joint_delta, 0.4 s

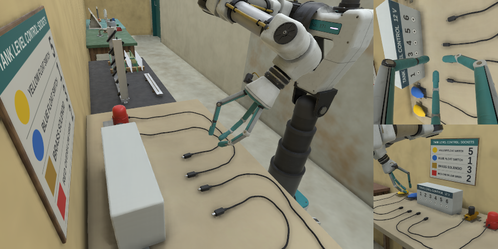R joints 104 -3 -101 96 -112 93 134, 513 137 170, 57 -16 -80, -64 53 -56, 33, tips 0 -23 200, 20 12 200, -20 12 200. Torso joints 382. Base. Camera 793 578 535, -32 -78 -53, -93 36 3

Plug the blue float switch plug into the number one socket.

R471399431471384462439493t500503500i498498500m502498500 B500500500
